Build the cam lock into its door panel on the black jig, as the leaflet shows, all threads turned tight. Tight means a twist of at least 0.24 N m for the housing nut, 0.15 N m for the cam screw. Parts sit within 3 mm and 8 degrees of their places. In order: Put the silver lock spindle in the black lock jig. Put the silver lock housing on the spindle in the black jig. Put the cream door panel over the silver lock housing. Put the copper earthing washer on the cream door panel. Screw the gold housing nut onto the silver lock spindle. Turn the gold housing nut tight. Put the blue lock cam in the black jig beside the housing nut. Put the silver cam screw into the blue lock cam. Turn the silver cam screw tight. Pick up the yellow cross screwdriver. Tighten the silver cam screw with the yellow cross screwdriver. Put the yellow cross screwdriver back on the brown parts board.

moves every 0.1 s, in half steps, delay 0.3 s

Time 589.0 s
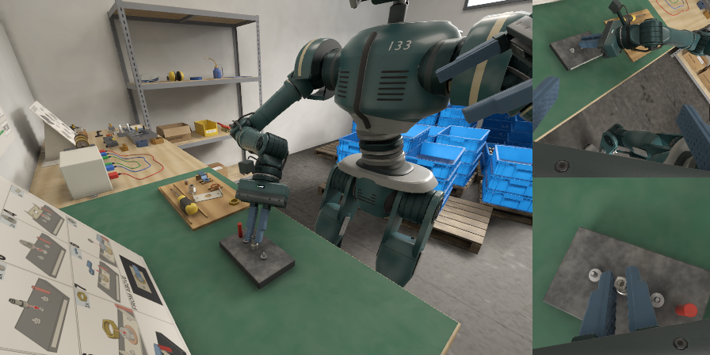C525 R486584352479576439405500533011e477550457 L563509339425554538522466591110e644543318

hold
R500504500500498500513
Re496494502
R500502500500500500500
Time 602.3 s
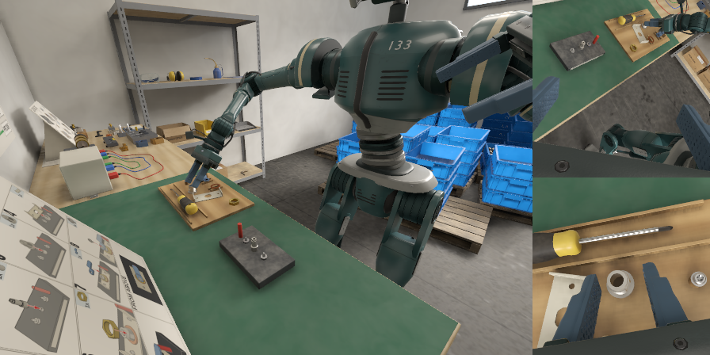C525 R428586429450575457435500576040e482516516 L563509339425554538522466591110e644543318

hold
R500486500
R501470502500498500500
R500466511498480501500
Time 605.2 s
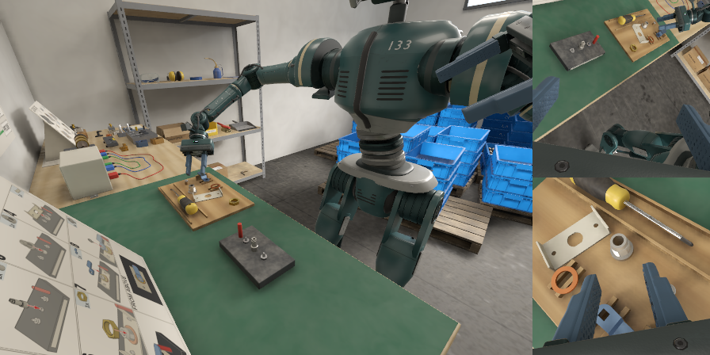C525 R430580441494569428400500509040e485506520 L563509339425554538522466591110e644543318

R503500490504528498500
R501502493504528498500
R501500491504526500500
R501500491504526498500
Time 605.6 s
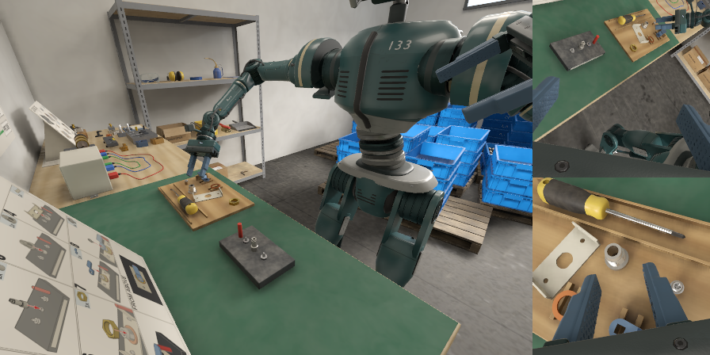C525 R431580438474571434407500536040e487502522 L563509339425554538522466591110e644543318

R501500491502526499500
R499500492503526501500
R499502492503528501500
R498504486504536498500
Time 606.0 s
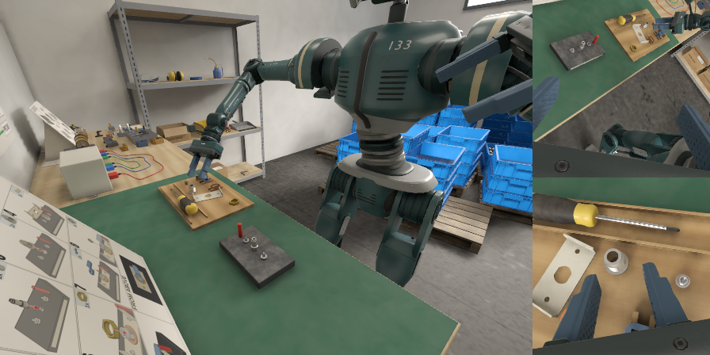C525 R432580436464573442415500553040e486503522 L563509339425554538522466591110e644543318

R494510479504540498500
R483518475502528499500
R478526477500512500500
R479526480
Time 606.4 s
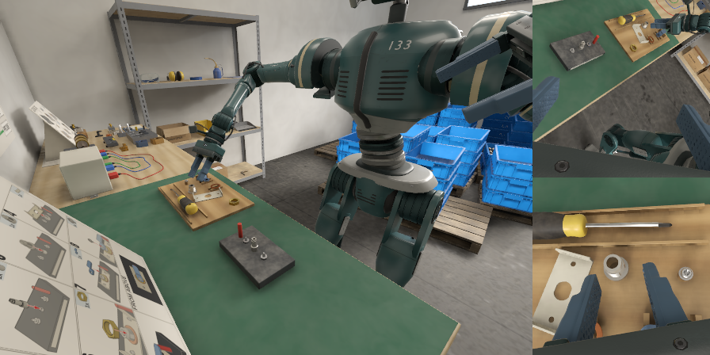C525 R433581434455574451426500567040e485506521 L563509339425554538522466591110e644543318

R485520485
R493510492
hold
hold
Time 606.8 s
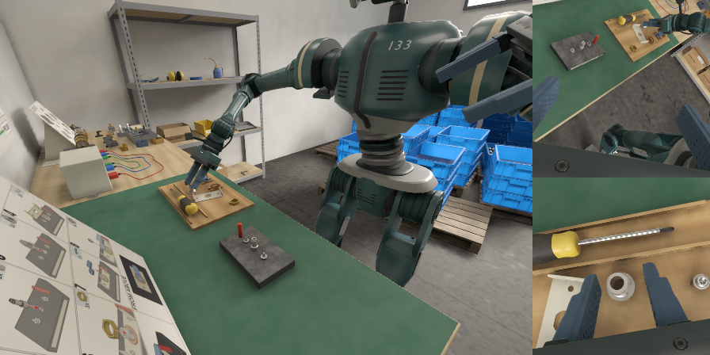C525 R429586429449575457435500576040e482516516 L563509339425554538522466591110e644543318

R505500502
R510500503500500500460
hold
hold
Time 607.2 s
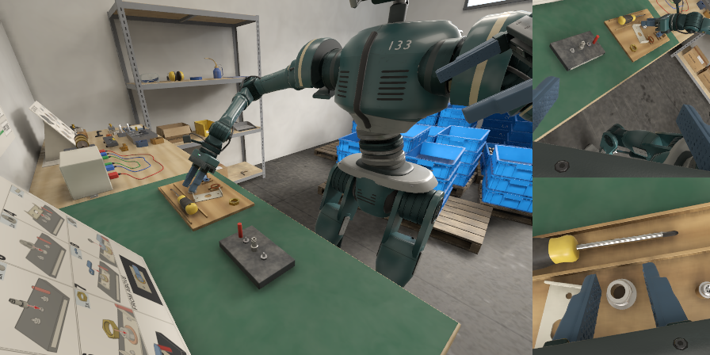C525 R428587428449575457435500576040e482518515 L563509339425554538522466591110e644543318

R500500500
hold
hold
R500498500
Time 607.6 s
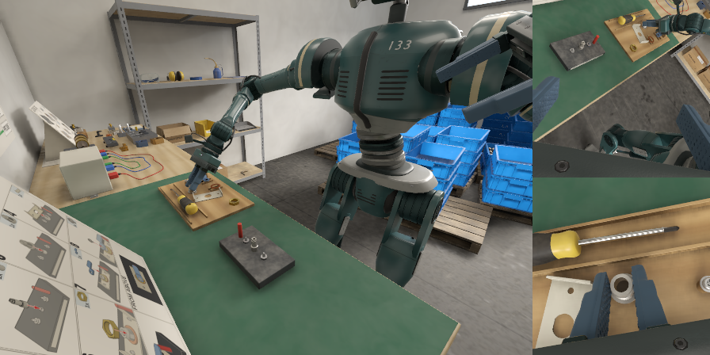C525 R429587428449575457435500576021e482517515 L563509339425554538522466591110e644543318

R500484500
R501466497
R509446485500490500500
R521438468500476500500
R541452442499458498500
